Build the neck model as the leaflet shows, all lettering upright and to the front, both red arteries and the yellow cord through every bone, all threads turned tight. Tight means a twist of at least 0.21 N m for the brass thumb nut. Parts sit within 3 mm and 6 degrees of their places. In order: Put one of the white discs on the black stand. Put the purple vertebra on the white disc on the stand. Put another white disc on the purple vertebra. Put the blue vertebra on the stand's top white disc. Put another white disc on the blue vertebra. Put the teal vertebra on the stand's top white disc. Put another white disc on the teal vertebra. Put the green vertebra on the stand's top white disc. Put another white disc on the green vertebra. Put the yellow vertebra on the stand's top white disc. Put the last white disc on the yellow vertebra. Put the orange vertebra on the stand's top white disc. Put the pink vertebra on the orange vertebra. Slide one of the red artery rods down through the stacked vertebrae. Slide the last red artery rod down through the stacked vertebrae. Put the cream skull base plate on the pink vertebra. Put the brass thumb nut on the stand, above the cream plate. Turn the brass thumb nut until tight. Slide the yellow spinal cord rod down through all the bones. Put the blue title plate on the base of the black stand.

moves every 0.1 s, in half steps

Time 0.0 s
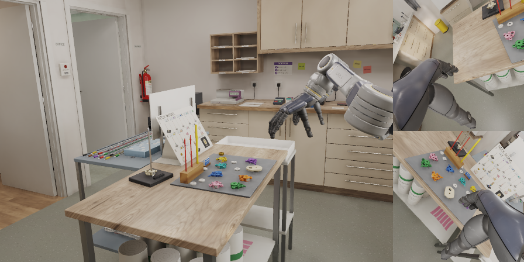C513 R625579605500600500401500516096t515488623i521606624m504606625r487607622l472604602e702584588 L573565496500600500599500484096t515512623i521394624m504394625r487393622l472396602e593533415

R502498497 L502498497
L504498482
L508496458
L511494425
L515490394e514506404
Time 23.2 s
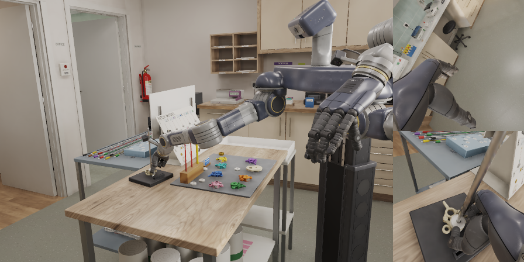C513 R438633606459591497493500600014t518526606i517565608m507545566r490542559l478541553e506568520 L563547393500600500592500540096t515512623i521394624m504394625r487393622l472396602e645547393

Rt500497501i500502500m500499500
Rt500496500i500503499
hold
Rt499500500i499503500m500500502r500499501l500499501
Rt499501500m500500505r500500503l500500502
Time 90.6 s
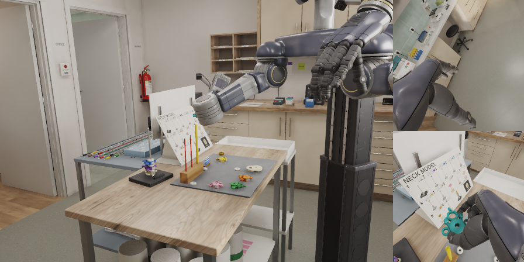C513 R495567628445583508514500599025t515519624i515574625m506545563r490542556l478542551e507547524 L563519393500600500592500540096t515512623i521394624m504394625r487393622l472396602e644519392

R377478482499452502500
R374494479499460502500e492486507
R372504478499466502500e493488505
R374510479500470500500e494494508
R377518482500476500500e495496506
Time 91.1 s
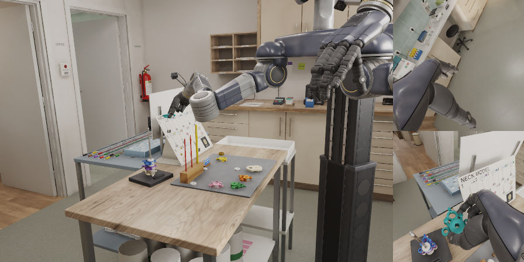C513 R463567621446583489481500598025t515519624i515574625m506545563r490542556l478542551e504544527 L563519393500600500592500540096t515512623i521394624m504394625r487393622l472396602e644519393

R381528483499484502500e497500508
R403530484499492502500e499506507
R433524488e500504503
R464514494502500501500
hold
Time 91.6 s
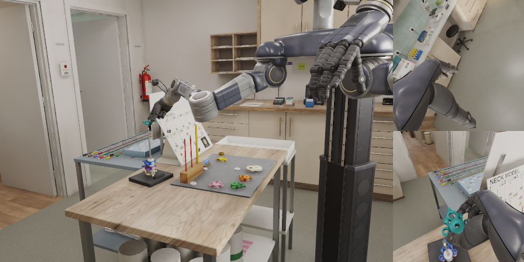C513 R440573617447583485473500596025t515519624i515574625m506545563r490542556l478542551e503544528 L563519393500600500592500540096t515512623i521394624m504394625r487393622l472396602e644519393

Rt501507499i501492499r500501499
R503500502499500502500t500504500i500495500m500500501r500501501l500500501
Rm500500502r500500502
Rt500505499m500499503l501499502
R499500492500502497500r500499502
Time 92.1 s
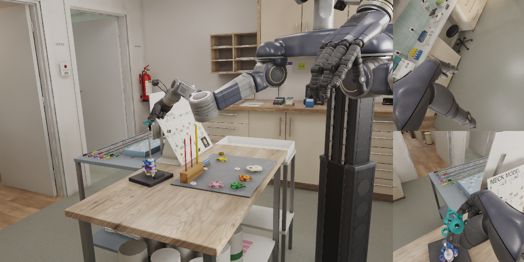C513 R440573617446583484473500596026t515518624i514574626m506545565r490542558l478541552e503544529 L563519393500600500592500540096t515512623i521394624m504394625r487393622l472396602e644519393

R495500478
R492498468499502494500
R493500464499504494500
R494504469498504496500
R497512485
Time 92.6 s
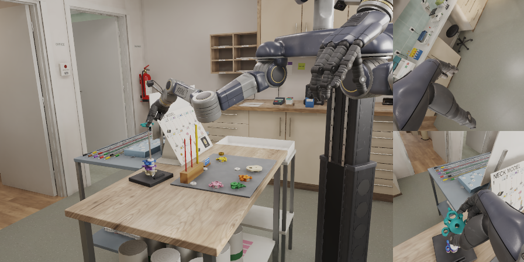C513 R438574609449585486476502597026t515518624i514574626m506544566r490541559l479541553e506544523 L563519393500600500592500540096t515512623i521394624m504394625r487393622l472396602e644519393

R500516497
R502518501
R502512501
hold
R503500502
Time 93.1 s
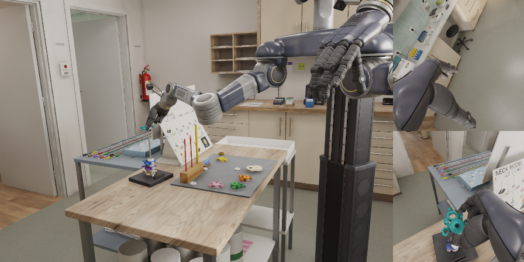C513 R437577608449585485476503597026t515518624i514574626m506544566r490541559l479541553e507546522 L563519393500600500592500540096t515512623i521394624m504394625r487393622l472396602e644519393

hold
hold
hold
hold
hold
hold
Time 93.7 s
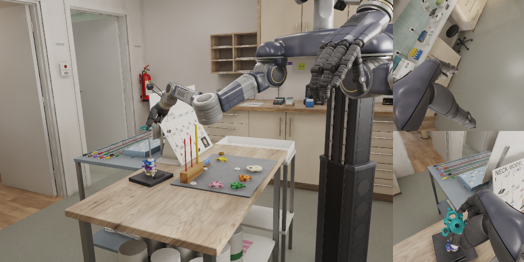C513 R438577608450585485476503597026t515518624i514574626m506544566r490541559l479541553e507546523 L563519393500600500592500540096t515512623i521394624m504394625r487393622l472396602e644519393

R503520502e502502497
R503544502
R502568501
R502584501
R502592501
